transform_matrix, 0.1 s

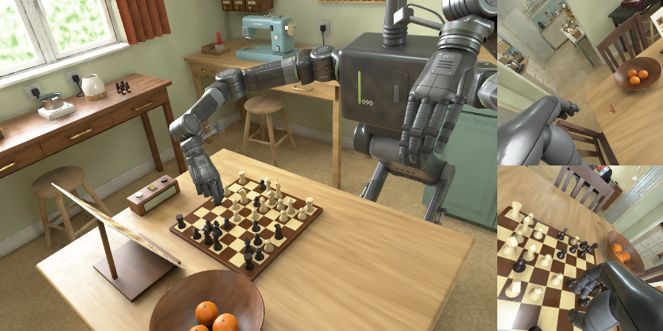R 547 -298 843, 0 0 -100, 34 94 0, 23, tips 15 28 124, 24 66 125, 6 66 125, -10 41 65, -22 39 59. L 519 260 1180, 0 0 -100, -100 0 0, 96, tips 15 12 123, 21 -106 124, 4 -106 125, -13 -107 122, -28 -104 102. Base. Camera 1093 433 1496, -59 -61 -53, -66 74 -12
right matrix: -0.941 0.339 0.001 0.547 0.339 0.941 -0.002 -0.298 -0.002 -0.001 -1.000 0.843; gripper: 0.023; thumb: 0.015 0.028 0.124; index: 0.024 0.066 0.125; middle: 0.006 0.066 0.125; ring: -0.010 0.041 0.065; little: -0.022 0.039 0.059
left matrix: 0.000 -1.000 0.001 0.519 -1.000 0.000 -0.002 0.260 0.002 -0.001 -1.000 1.180; gripper: 0.096; thumb: 0.015 0.012 0.123; index: 0.021 -0.106 0.124; middle: 0.004 -0.106 0.125; ring: -0.013 -0.107 0.122; little: -0.028 -0.104 0.102
base: 0.000 0.000 0.000

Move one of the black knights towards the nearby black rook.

right matrix: -0.941 0.339 -0.002 0.517 0.339 0.941 0.000 -0.329 0.002 -0.001 -1.000 0.836; index: 0.024 0.065 0.125; little: -0.021 0.039 0.059
left matrix: 0.000 -1.000 0.001 0.520 -1.000 0.000 -0.001 0.260 0.001 -0.001 -1.000 1.180
